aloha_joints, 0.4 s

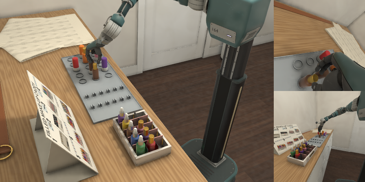R joints 91 81 -118 104 43 -68 104, 461 -490 123, 0 0 -100, 45 -89 0, 27, tips 15 26 124, 23 68 125, 6 68 126, -10 40 66, -22 39 60. Torso joints 819. Base. Camera 1141 661 913, -52 -61 -60, -77 64 2
[1.597, 1.417, -2.063, 1.812, 0.749, -1.188, 1.823, 0.28, 0.015, 0.026, 0.124, 0.023, 0.068, 0.125, 0.006, 0.068, 0.126, -0.010, 0.040, 0.066, -0.022, 0.039, 0.060, 0.819, 0.000, 0.000, 0.000]

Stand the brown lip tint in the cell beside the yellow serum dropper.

[1.549, 1.390, -2.077, 1.783, 0.719, -1.148, 1.862, 0.17, 0.015, 0.031, 0.124, 0.023, 0.063, 0.125, 0.006, 0.062, 0.126, -0.010, 0.040, 0.066, -0.021, 0.040, 0.060, 0.819, 0.000, 0.000, 0.000]
